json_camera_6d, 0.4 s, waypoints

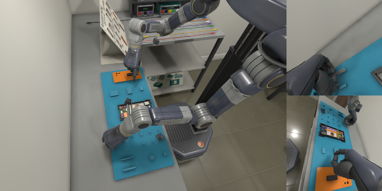R -44 -140 881, 0 41 91, -28 88 -40, 0, tips 33 78 94, 28 109 121, 5 40 64, -10 37 59, -22 38 55. L -132 207 711, -6 57 82, 96 -19 20, 0, tips 17 -35 106, 19 -56 107, 7 -44 74, -10 -40 66, -21 -39 59. Base. Camera 1518, 5 -57 -82
{"right": {"position": [-0.044, -0.140, 0.881], "rotation": [0.961, 0.254, -0.113, -0.278, 0.876, -0.395], "gripper": 0.000, "thumb": [0.033, 0.078, 0.094], "index": [0.028, 0.109, 0.121], "middle": [0.005, 0.040, 0.064], "ring": [-0.010, 0.037, 0.059], "little": [-0.022, 0.038, 0.055]}, "left": {"position": [-0.132, 0.207, 0.711], "rotation": [-0.272, -0.798, 0.538, 0.961, -0.192, 0.201], "gripper": 0.000, "thumb": [0.017, -0.035, 0.106], "index": [0.019, -0.056, 0.107], "middle": [0.007, -0.044, 0.074], "ring": [-0.010, -0.040, 0.066], "little": [-0.021, -0.039, 0.059]}, "base": [0.000, 0.000, 0.000]}

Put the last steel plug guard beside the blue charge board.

{"right": {"position": [-0.044, -0.140, 0.881], "rotation": [0.961, 0.254, -0.114, -0.278, 0.874, -0.399], "gripper": 0.000, "thumb": [0.033, 0.078, 0.095], "index": [0.029, 0.111, 0.121], "middle": [0.005, 0.040, 0.064], "ring": [-0.010, 0.037, 0.059], "little": [-0.022, 0.037, 0.055]}, "left": {"position": [-0.132, 0.205, 0.708], "rotation": [-0.281, -0.795, 0.537, 0.958, -0.198, 0.208], "gripper": 0.000, "thumb": [0.018, -0.037, 0.106], "index": [0.019, -0.055, 0.107], "middle": [0.007, -0.044, 0.069], "ring": [-0.010, -0.041, 0.062], "little": [-0.021, -0.040, 0.056]}, "base": [0.000, 0.000, 0.001]}
